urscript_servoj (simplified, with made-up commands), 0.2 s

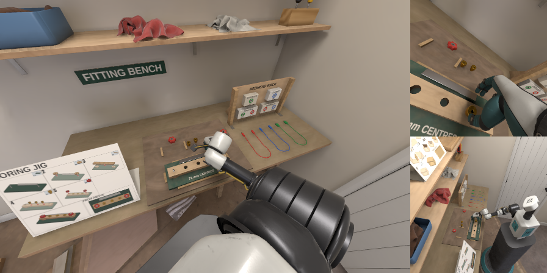R joints -15 34 126 7 -80 47, 365 -375 104, 0 0 -100, 88 -48 0, 51, tips 15 14 124, 24 79 125, 6 80 126, -10 40 62, -22 40 56. Torso joints 446. Base. Head -42 46. Camera 48 -59 699, 51 -46 -72, -68 -74 0
servoj([-0.2568, 0.5984, 2.2012, 0.1190, -1.4006, 0.8288])
rq_move(121)
set_thumb([0.015, 0.014, 0.124])
set_index([0.024, 0.079, 0.125])
set_middle([0.006, 0.080, 0.126])
set_ring([-0.010, 0.040, 0.062])
set_little([-0.022, 0.040, 0.056])
set_torso([0.446])
set_base([0.000, 0.000, 0.0000])
set_head([-0.7412, 0.8074])

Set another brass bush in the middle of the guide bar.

servoj([-0.0817, 0.5604, 2.0797, 0.1660, -1.4264, 0.7101])
set_index([0.024, 0.080, 0.125])
set_ring([-0.010, 0.040, 0.064])
set_little([-0.021, 0.039, 0.059])
set_base([0.000, 0.000, 0.0001])
